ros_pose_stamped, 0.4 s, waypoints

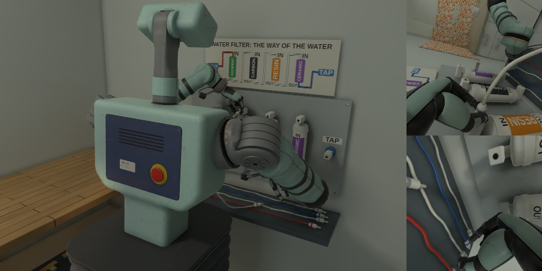R 510 -182 872, -9 -53 -84, 99 -16 0, 20, tips 13 16 104, 13 61 106, 5 36 62. L 572 52 1155, 47 -8 -88, 0 100 -9, 2, tips 16 -29 104, 14 -50 105, 6 -38 52. Camera -618 -493 1433, 82 49 -28, 52 -86 1
right_pose: {position: {x: 0.5097, y: -0.1823, z: 0.8721}, orientation: {x: 0.732, y: 0.621, z: -0.214, w: 0.181}}
right_gripper: {position: 0.0197}
right_thumb: {thumb_x: 0.0125, thumb_y: 0.0165, thumb_z: 0.1045}
right_index: {index_x: 0.0127, index_y: 0.0611, index_z: 0.1057}
right_middle: {middle_x: 0.0051, middle_y: 0.0364, middle_z: 0.0621}
left_pose: {position: {x: 0.5724, y: 0.0519, z: 1.1552}, orientation: {x: -0.011, y: 0.969, z: -0.042, w: 0.242}}
left_gripper: {position: 0.0024}
left_thumb: {thumb_x: 0.0155, thumb_y: -0.0290, thumb_z: 0.1044}
left_index: {index_x: 0.0135, index_y: -0.0504, index_z: 0.1050}
left_middle: {middle_x: 0.0057, middle_y: -0.0376, middle_z: 0.0522}

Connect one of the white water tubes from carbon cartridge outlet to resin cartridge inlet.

right_pose: {position: {x: 0.5181, y: -0.1223, z: 0.8662}, orientation: {x: 0.578, y: 0.768, z: -0.166, w: 0.222}}
right_gripper: {position: 0.0159}
right_thumb: {thumb_x: 0.0126, thumb_y: 0.0187, thumb_z: 0.1045}
right_index: {index_x: 0.0129, index_y: 0.0598, index_z: 0.1047}
right_middle: {middle_x: 0.0051, middle_y: 0.0364, middle_z: 0.0631}
left_pose: {position: {x: 0.5737, y: 0.0520, z: 1.1546}, orientation: {x: -0.012, y: 0.969, z: -0.041, w: 0.242}}
left_gripper: {position: 0.0000}
left_thumb: {thumb_x: 0.0181, thumb_y: -0.0628, thumb_z: 0.0855}
left_index: {index_x: 0.0198, index_y: -0.0177, index_z: 0.0852}
